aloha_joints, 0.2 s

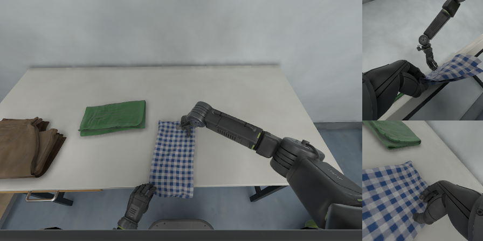R joints 45 21 -70 83 36 -63 43, 517 -22 819, -22 2 -98, 93 31 -20, 36, tips 12 15 104, 18 63 105, 3 64 105, -11 64 102, -24 66 92. L joints 2 49 -90 105 -99 -68 129, 266 106 807, 69 -33 -64, -61 21 -77, 0, tips 15 -38 101, 18 -50 105, 3 -51 105, -11 -46 102, -24 -48 92. Torso joints 794. Base. Head 0 54. Camera 125 1 1454, 58 0 -81, 0 -100 0
[0.040, 0.853, -1.564, 1.840, -1.724, -1.185, 2.243, 0.00, 0.015, -0.038, 0.101, 0.018, -0.050, 0.105, 0.003, -0.051, 0.105, -0.011, -0.046, 0.102, -0.024, -0.048, 0.092, 0.792, 0.366, -1.225, 1.442, 0.623, -1.101, 0.758, 0.44, 0.012, 0.015, 0.104, 0.018, 0.063, 0.105, 0.003, 0.064, 0.105, -0.011, 0.064, 0.102, -0.024, 0.066, 0.092, 0.794, 0.000, 0.000, 0.000, 0.000, 0.948]

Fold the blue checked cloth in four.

[0.041, 0.857, -1.563, 1.848, -1.720, -1.183, 2.238, 0.00, 0.015, -0.049, 0.096, 0.017, -0.039, 0.101, 0.004, -0.046, 0.103, -0.011, -0.046, 0.102, -0.023, -0.047, 0.092, 0.792, 0.364, -1.225, 1.437, 0.625, -1.100, 0.756, 0.45, 0.012, 0.016, 0.104, 0.018, 0.063, 0.105, 0.003, 0.065, 0.106, -0.011, 0.064, 0.102, -0.024, 0.066, 0.092, 0.793, 0.000, 0.000, 0.000, 0.000, 0.947]
